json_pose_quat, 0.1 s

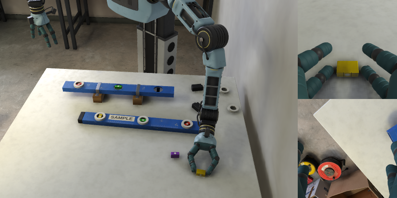R 422 -228 237, 0 0 -100, -6 100 0, 112, tips 19 -66 131, 19 66 131, -19 66 131, -19 -66 131. L 361 678 28, 79 48 -37, 52 -85 0, 39, tips 18 27 131, 19 -28 131, -19 -28 131, -19 28 131. Base. Camera 991 1037 929, -55 -55 -63, -71 71 0
{"right": {"position": [0.422, -0.228, 0.237], "rotation": [0.002, -0.032, 0.999, -0.001], "gripper": 0.112, "thumb": [0.019, -0.066, 0.131], "index": [0.019, 0.066, 0.131], "middle": [-0.019, 0.066, 0.131], "ring": [-0.019, -0.066, 0.131]}, "left": {"position": [0.361, 0.678, 0.028], "rotation": [0.152, -0.798, -0.225, -0.538], "gripper": 0.039, "thumb": [0.018, 0.027, 0.131], "index": [0.019, -0.028, 0.131], "middle": [-0.019, -0.028, 0.131], "ring": [-0.019, 0.028, 0.131]}, "base": [0.000, 0.000, 0.000]}

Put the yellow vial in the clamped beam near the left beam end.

{"left": {"gripper": 0.027, "thumb": [0.018, 0.023, 0.131], "index": [0.019, -0.023, 0.131], "middle": [-0.019, -0.023, 0.131], "ring": [-0.019, 0.023, 0.131]}}
